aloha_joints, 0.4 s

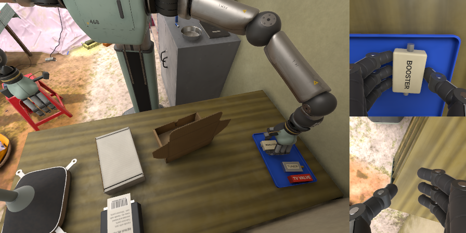R joints 109 67 -113 135 -73 1 106, 393 -266 142, 6 12 -99, 64 76 13, 30, tips 0 -24 145, 23 23 146, 0 23 146, -23 23 146. L joints 85 68 -117 43 -66 21 78, 435 727 24, 0 -1 -100, -99 -14 0, 42, tips 0 31 145, 23 -28 147, 0 -29 146, -23 -29 146. Torso joints 738. Base. Camera 760 295 674, -57 -2 -82, -7 100 2
[1.485, 1.187, -2.034, 0.749, -1.156, 0.370, 1.361, 0.34, 0.000, 0.031, 0.145, 0.023, -0.028, 0.147, 0.000, -0.029, 0.146, -0.023, -0.029, 0.146, 1.897, 1.168, -1.966, 2.348, -1.280, 0.013, 1.858, 0.23, 0.000, -0.024, 0.145, 0.023, 0.023, 0.146, 0.000, 0.023, 0.146, -0.023, 0.023, 0.146, 0.738, 0.000, 0.000, 0.000]

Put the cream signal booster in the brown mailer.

[1.485, 1.187, -2.034, 0.750, -1.156, 0.370, 1.362, 0.20, 0.000, 0.017, 0.142, 0.023, -0.020, 0.146, 0.000, -0.022, 0.145, -0.023, -0.022, 0.146, 1.897, 1.168, -1.966, 2.348, -1.280, 0.013, 1.858, 0.23, 0.000, -0.025, 0.145, 0.023, 0.022, 0.146, 0.000, 0.023, 0.146, -0.023, 0.022, 0.146, 0.738, 0.000, 0.000, 0.000]
